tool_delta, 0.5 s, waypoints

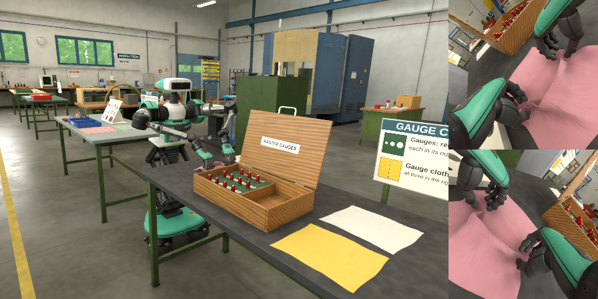R -90 559 1675, 3 100 -1, 89 -3 -45, 19, tips 16 33 123, 20 64 125, 5 70 125, -12 62 121, -28 65 109. L 26 559 1783, 2 100 -2, -33 2 94, 18, tips 16 -33 123, 21 -64 125, 4 -68 125, -12 -64 121, -28 -66 109. Base. Camera 573, 1 25 97, 100 -3 0

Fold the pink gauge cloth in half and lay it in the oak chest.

R500499498501500500503t499495501i500500500m499496499r500499500l500499500 L501500497500500500503t499503501i500499500m500501500r500502500l501502500 B500500500
